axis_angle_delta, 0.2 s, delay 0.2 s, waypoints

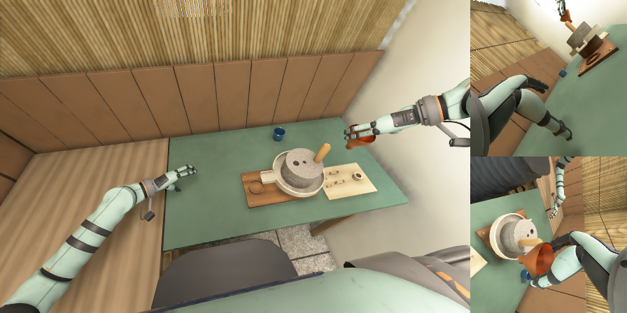R 355 -425 282, 48 -2 -88, 3 100 0, 66, tips 13 2 105, 18 80 106, 3 79 105. L 418 108 63, 29 -50 -82, -41 71 -58, 81, tips 13 10 103, 18 -89 104, 3 -89 105. Base. Camera 96 -15 617, 58 -11 -80, -17 -98 1

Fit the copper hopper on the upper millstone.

right position: 0.8 8.5 3.0; rotation: 0.07 0.06 1.00 10.3; gripper: 5.1; thumb: 0.0 1.4 0.0; index: 0.0 -0.3 0.1; middle: 0.0 -0.8 -0.1
left position: 0.0 0.0 0.0; thumb: 0.0 0.0 0.0
base: 0.0 0.1 0.0
